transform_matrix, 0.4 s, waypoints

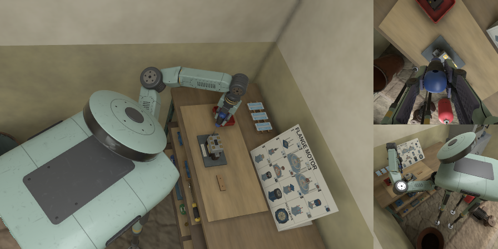R 653 -48 242, 1 0 -100, 28 -96 0, 31. Base. Camera -134 -335 1341, 48 27 -83, 71 -67 19
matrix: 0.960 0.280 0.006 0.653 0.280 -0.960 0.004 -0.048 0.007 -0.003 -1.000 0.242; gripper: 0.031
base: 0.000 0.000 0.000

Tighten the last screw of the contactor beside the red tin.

matrix: 0.770 -0.637 0.004 0.654 -0.637 -0.770 -0.001 -0.052 0.004 -0.002 -1.000 0.239; gripper: 0.022
